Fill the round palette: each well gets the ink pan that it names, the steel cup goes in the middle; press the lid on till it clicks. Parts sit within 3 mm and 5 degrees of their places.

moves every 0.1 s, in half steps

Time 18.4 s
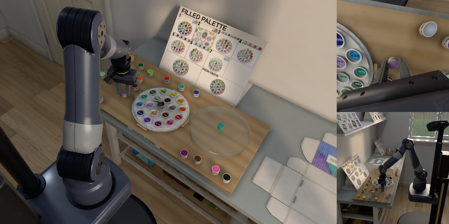C550 R463707448500600500402500519026e453590388

R503466497
R509446492
R523436486
R550454469
R574478453
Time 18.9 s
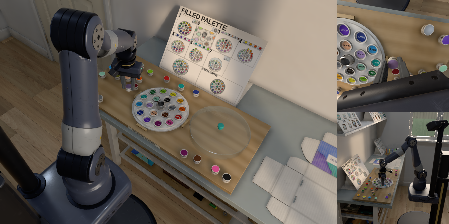C550 R471695444499600500402499519026e453586378

R585494447
R583500450
R573516458
R556530466
R533532481
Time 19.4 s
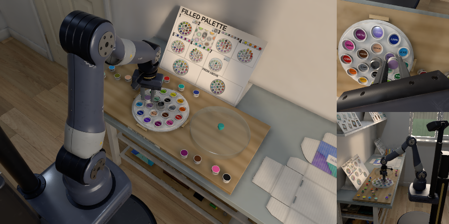C550 R489698433499600500402499519026e459586374

R512528492
R503516497
hold
hold
R500502497
R501506496
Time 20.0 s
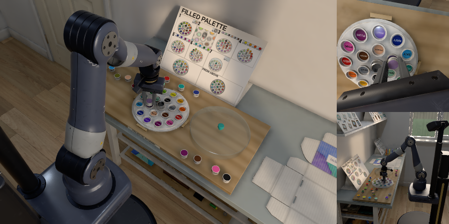C550 R491702432500600500402500519026e461586376

R501510496
R501512498
R500508500
hold
hold
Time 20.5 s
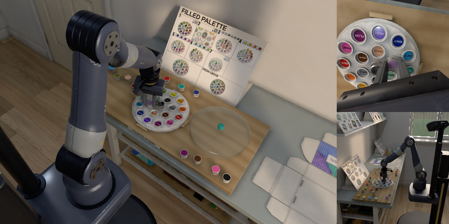C550 R491704432500600500402500519026e462587377

R500500497500500500510
R500500497500500500507
hold
hold
R499490502
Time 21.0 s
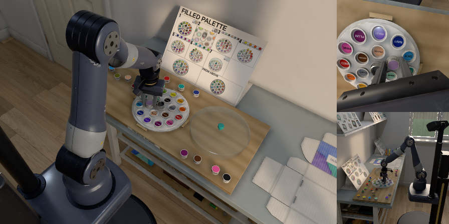C550 R491704432500600500402500519033e462587377

R495474503
R478468516500500500505
R456472533
R434482552
R424492561
